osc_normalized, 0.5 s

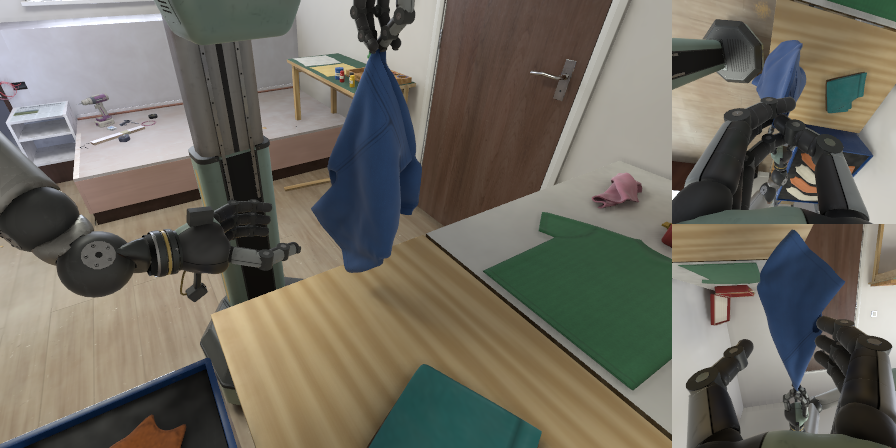R 494 -172 247, 2 97 -25, -100 1 -1, 73, tips 0 -46 145, 23 45 146, 0 44 146, -23 44 146. L 478 48 494, 1 -3 -100, 100 -1 1, 0, tips 0 -2 140, 23 3 141, 0 -17 149, -23 3 142. Base. Camera 910 -364 594, -65 48 -59, 60 80 0

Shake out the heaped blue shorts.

[-0.008, -0.054, -0.011, 0.207, 0.005, 0.008, -0.15, 0.000, 0.000, 0.000, 0.000, 0.000, 0.000, 0.000, 0.000, 0.000, 0.000, 0.000, 0.000, -0.001, -0.004, 0.059, 0.044, -0.003, 0.001, 1.00, 0.000, 0.000, 0.000, 0.000, 0.000, 0.000, 0.000, 0.000, 0.000, 0.000, 0.000, 0.000, 0.000, 0.000, 0.000]
